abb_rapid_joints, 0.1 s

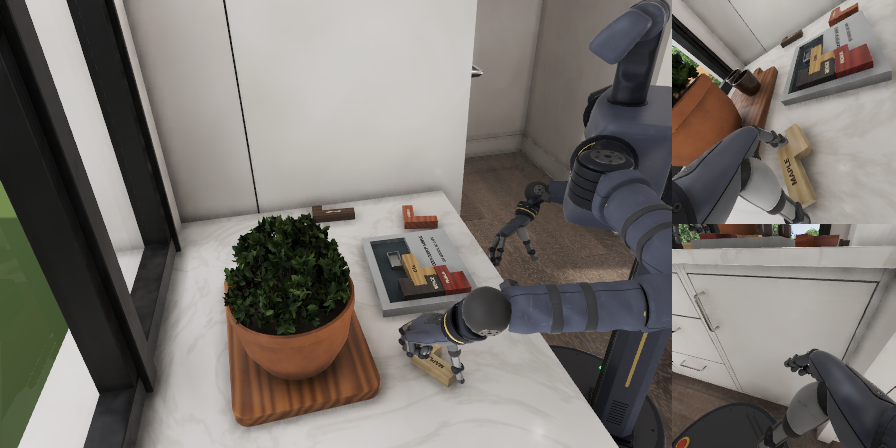R joints -31 21 -10 125 55 -63 -12, 236 -73 712, -33 49 -81, 83 56 -1, 96, tips 15 -12 123, 21 106 124, 4 106 125, -13 107 122, -28 104 102. L joints 92 122 -97 101 116 -59 -51, 283 592 922, 0 0 -100, -93 36 0, 96, tips 15 12 123, 24 -104 125, 6 -106 125, -10 -40 65, -21 -39 59. Torso joints 655. Base. Camera 100 1248 1649, 41 -74 -53, -89 -46 -6
T_ROB_R: MoveAbsJ [-30.9,20.6,-10.2,125.2,54.6,-62.6,-12.4], vmax, fine, tool0;
T_ROB_R: g_MoveTo 96.0;
T_ROB_R: Set_thumb [15.0,-12.0,123.1];
T_ROB_R: Set_index [21.1,105.7,124.2];
T_ROB_R: Set_middle [4.0,106.3,125.3];
T_ROB_R: Set_ring [-12.5,106.7,121.6];
T_ROB_R: Set_little [-28.1,104.4,102.2];
T_ROB_L: MoveAbsJ [92.1,122.5,-97.4,101.3,115.9,-58.8,-51.0], vmax, fine, tool0;
T_ROB_L: g_MoveTo 96.0;
T_ROB_L: Set_thumb [15.3,12.0,123.1];
T_ROB_L: Set_index [24.1,-104.0,124.9];
T_ROB_L: Set_middle [6.3,-106.4,125.3];
T_ROB_L: Set_ring [-9.6,-40.4,65.5];
T_ROB_L: Set_little [-21.0,-38.7,59.1];
Set_torso [654.8];
Set_base [0.0,0.0,0.0];

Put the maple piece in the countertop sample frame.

T_ROB_L: MoveAbsJ [92.2,122.5,-98.6,101.4,115.8,-57.9,-51.5], vmax, fine, tool0;
T_ROB_L: Set_thumb [15.3,12.1,123.3];
T_ROB_L: Set_index [24.2,-106.0,124.7];
T_ROB_L: Set_middle [6.3,-106.6,125.3];
T_ROB_L: Set_ring [-9.7,-40.4,65.6];
T_ROB_L: Set_little [-21.6,-38.9,58.5];
